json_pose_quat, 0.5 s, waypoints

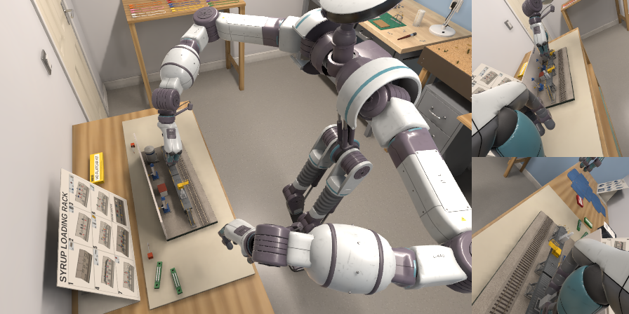R 673 -111 994, 24 -15 -96, 2 99 -15, 1, tips 21 42 154, 24 72 155, 8 54 85. L 541 400 1082, 0 0 -100, -42 91 0, 51, tips 22 -22 153, 30 -93 155, 6 -94 155. Base. Camera 686 809 1958, -21 -64 -74, -95 31 -1
{"right": {"position": [0.673, -0.111, 0.994], "rotation": [0.122, 0.000, 0.990, -0.074], "gripper": 0.001, "thumb": [0.021, 0.042, 0.154], "index": [0.024, 0.072, 0.155], "middle": [0.008, 0.054, 0.085]}, "left": {"position": [0.541, 0.400, 1.082], "rotation": [0.001, -0.215, 0.977, 0.000], "gripper": 0.051, "thumb": [0.022, -0.022, 0.153], "index": [0.030, -0.093, 0.155], "middle": [0.006, -0.094, 0.155]}, "base": [0.000, 0.000, 0.000]}

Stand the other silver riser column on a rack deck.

{"right": {"position": [0.670, -0.111, 0.990], "gripper": 0.000, "thumb": [0.023, 0.048, 0.152], "index": [0.025, 0.068, 0.153]}, "left": {"position": [0.541, 0.400, 1.081]}}
